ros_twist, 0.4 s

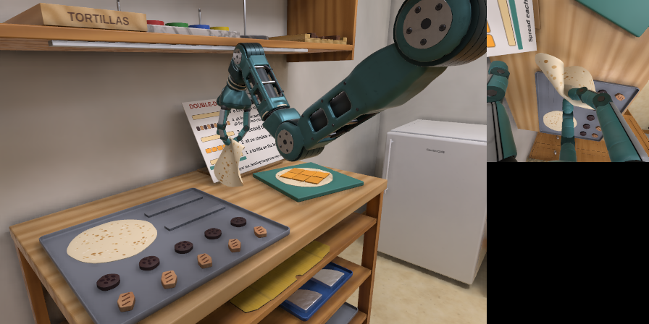R 602 -150 182, 8 12 -99, -86 51 -1, 65, tips 0 -102 144, 8 5 151, -9 5 152. Base. Camera 13 546 384, 59 -76 -28, -79 -61 -3

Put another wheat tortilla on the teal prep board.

twist: {linear: {x: -0.018, y: -0.224, z: -0.019}, angular: {x: 0.05, y: 0.00, z: -0.30}}
gripper: {position: 0.050}
thumb: {thumb_x: 0.000, thumb_y: 0.000, thumb_z: 0.000}
index: {index_x: 0.000, index_y: 0.000, index_z: 0.000}
middle: {middle_x: 0.000, middle_y: 0.000, middle_z: 0.000}
cmd_vel: {linear: {x: 0.000, y: 0.000}, angular: {z: 0.000}}
